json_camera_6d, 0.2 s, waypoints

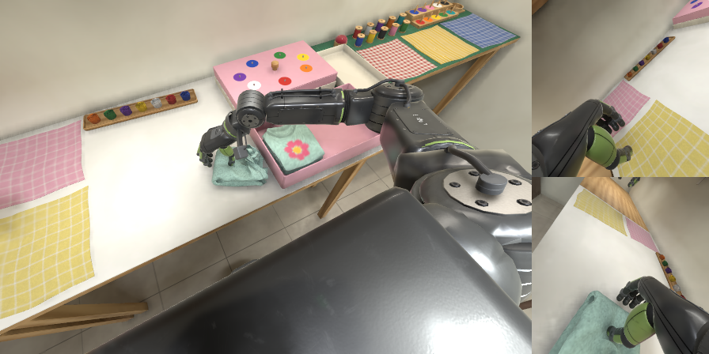R -138 -44 638, -1 50 87, -100 -2 1, 47, tips 15 16 125, 21 78 125, 4 78 125, -13 79 122, -28 80 110. L -608 88 408, -2 42 91, 21 89 -41, 35, tips 15 -21 124, 21 -72 126, 4 -72 126, -13 -72 122, -28 -74 110. Base. Head -27 60. Camera 569, 0 -49 -87
{"right": {"position": [-0.138, -0.044, 0.638], "rotation": [-0.021, 0.869, -0.495, -1.000, -0.021, 0.005], "gripper": 0.047, "thumb": [0.015, 0.016, 0.125], "index": [0.021, 0.078, 0.125], "middle": [0.004, 0.078, 0.125], "ring": [-0.013, 0.079, 0.122], "little": [-0.028, 0.080, 0.110]}, "left": {"position": [-0.608, 0.088, 0.408], "rotation": [0.977, -0.188, 0.103, 0.214, 0.888, -0.407], "gripper": 0.035, "thumb": [0.015, -0.021, 0.124], "index": [0.021, -0.072, 0.126], "middle": [0.004, -0.072, 0.126], "ring": [-0.013, -0.072, 0.122], "little": [-0.028, -0.074, 0.110]}, "base": [0.000, 0.000, 0.000], "head": [-0.479, 1.052]}

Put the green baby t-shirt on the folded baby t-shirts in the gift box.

{"right": {"position": [-0.138, -0.038, 0.645], "rotation": [-0.028, 0.868, -0.496, -1.000, -0.027, 0.010], "gripper": 0.047, "thumb": [0.015, 0.016, 0.125], "index": [0.021, 0.078, 0.125], "middle": [0.004, 0.078, 0.125], "ring": [-0.013, 0.079, 0.122], "little": [-0.028, 0.081, 0.110]}, "left": {"position": [-0.609, 0.088, 0.408], "rotation": [0.977, -0.188, 0.103, 0.214, 0.888, -0.407], "gripper": 0.035, "thumb": [0.015, -0.021, 0.124], "index": [0.021, -0.072, 0.126], "middle": [0.004, -0.072, 0.126], "ring": [-0.013, -0.072, 0.122], "little": [-0.027, -0.075, 0.110]}, "base": [0.000, 0.000, 0.000], "head": [-0.479, 1.052]}
